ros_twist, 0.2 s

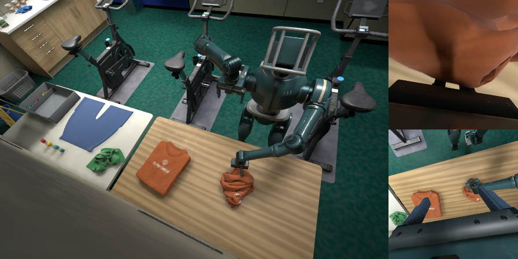R 289 -201 1346, 0 0 -100, 0 100 0, 110. L 444 -67 814, 0 0 -100, 22 -98 0, 23. Base. Camera 898 -26 2079, -43 -32 -85, -41 90 -13

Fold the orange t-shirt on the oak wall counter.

right_twist: {linear: {x: 0.000, y: 0.000, z: 0.000}, angular: {x: 0.00, y: 0.00, z: 0.00}}
right_gripper: {position: 0.110}
left_twist: {linear: {x: 0.001, y: 0.003, z: -0.003}, angular: {x: 0.02, y: 0.00, z: 0.01}}
left_gripper: {position: 0.015}
cmd_vel: {linear: {x: 0.000, y: 0.000}, angular: {z: 0.00}}
